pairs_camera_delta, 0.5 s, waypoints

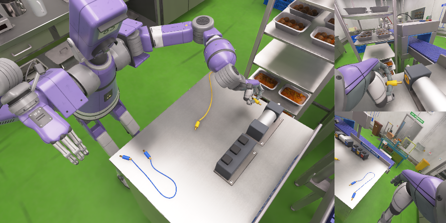R -264 81 612, 3 58 81, 79 48 -38, 96, tips 15 -12 123, 21 106 124, 4 106 125, -13 107 122. L 369 -41 956, 37 76 53, -67 61 -42, 1, tips 16 -34 107, 23 -56 108, 6 -45 62, -10 -43 56. Base. Camera 1847, -3 -58 -81

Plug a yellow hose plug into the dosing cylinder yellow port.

R: position x=+0 y=+0 z=+0 | L: position x=+2 y=+4 z=+0 rotation rx=+0.3 ry=+0.3 rz=-0.3 grip=-1 thumb thumb_x=+3 thumb_y=-6 thumb_z=-3 index index_x=-3 index_y=+5 index_z=-2 middle middle_x=+0 middle_y=+0 middle_z=+1 ring ring_x=+0 ring_y=+1 ring_z=+1 | base forward=+0 left=+0 turn_left=+0.0
